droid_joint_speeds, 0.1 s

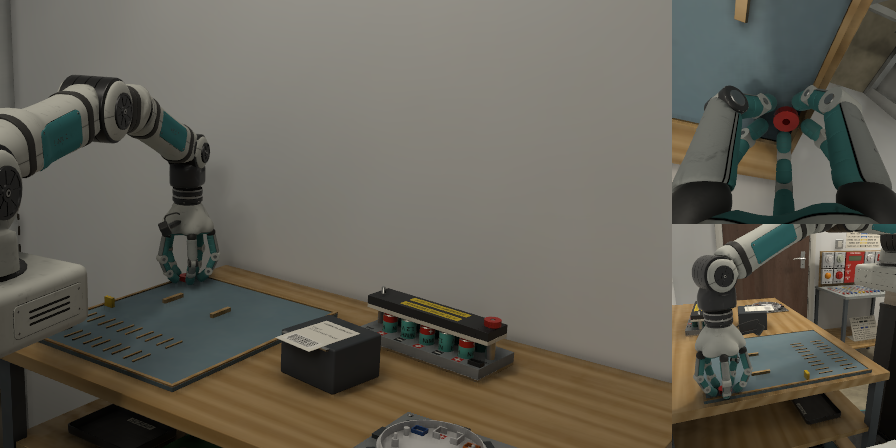R joints -13 75 40 0 66 -32, 779 165 25, 0 0 -100, 71 70 0, 38, tips 0 -26 147, 26 -8 147, 17 23 146, -15 21 147, -26 -8 147. Torso joints 739. Base. Camera -803 -938 644, 87 43 -26, 45 -89 4

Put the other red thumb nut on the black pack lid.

[0.00, 0.01, -0.04, 0.00, 0.03, 0.00, 0.87, 0.000, 0.038, 0.000, -0.027, 0.011, 0.007, -0.013, -0.033, 0.002, 0.007, -0.013, 0.001, 0.000, 0.000, 0.000, 0.000, 0.000, 0.000, 0.00]
